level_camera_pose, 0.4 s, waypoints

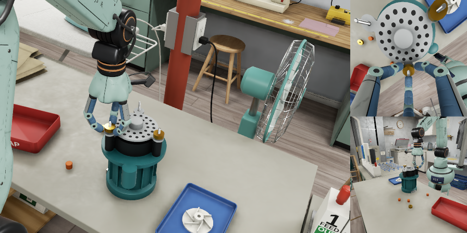R -88 518 664, 0 100 1, -16 1 -99, 29, tips 0 -22 147, 20 12 146, -19 11 147. Base. Camera 733, 8 58 81, 99 -13 0
R478629416500600501484501401029t500500500i500500500m500500500 B500500500

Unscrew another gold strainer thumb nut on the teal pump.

R478629416500600501493501400009t500504499i496497499m506496500
